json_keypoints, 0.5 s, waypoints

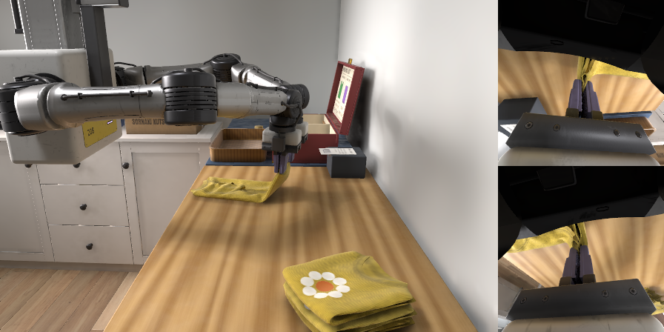R 586 -30 104, -3 1 -100, 97 -24 -3, 3. L 611 73 104, -4 1 -100, -97 24 4, 4. Base. Camera 573 -1025 427, -7 95 -31, 100 7 -1
{"right": {"points": [590.2, -30.7, 223.7, 574.7, -26.9, 104.2, 597.5, -32.6, 103.3]}, "left": {"points": [615.6, 72.2, 223.7, 599.3, 76.2, 104.2, 623.1, 70.3, 103.3]}, "base": [0.0, 0.0, 0.000]}

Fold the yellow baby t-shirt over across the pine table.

{"right": {"points": [540.3, -19.9, 246.6, 533.7, -18.5, 126.3, 553.1, -23.3, 126.9]}, "left": {"points": [566.7, 81.9, 246.3, 556.4, 84.4, 126.1, 581.6, 78.1, 126.6]}}
